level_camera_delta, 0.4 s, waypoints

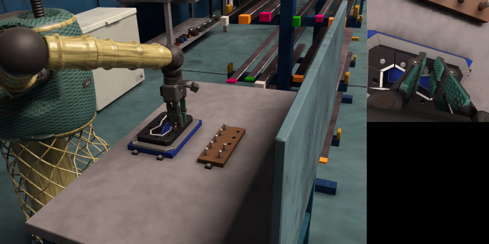R -66 598 1152, 2 100 -1, -44 0 -90, 18. Base. Camera 687, -4 47 88, 100 8 0

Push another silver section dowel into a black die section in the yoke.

R500500500500500500482 B500500500
